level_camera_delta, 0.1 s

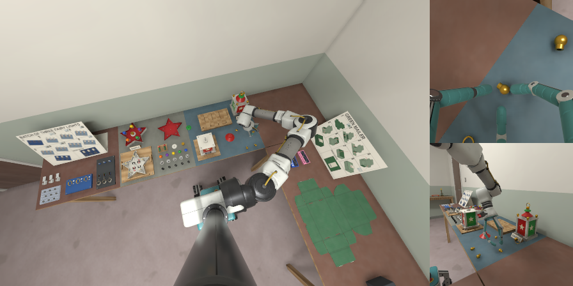R 314 1091 531, 43 89 17, -82 47 -33, 32, tips 0 -22 199, 19 11 199, -19 11 200. Base. Camera 1141, 0 93 36, 100 0 0

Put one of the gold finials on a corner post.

R507517502501499501490t500504500i497498499m503498499 B500500500
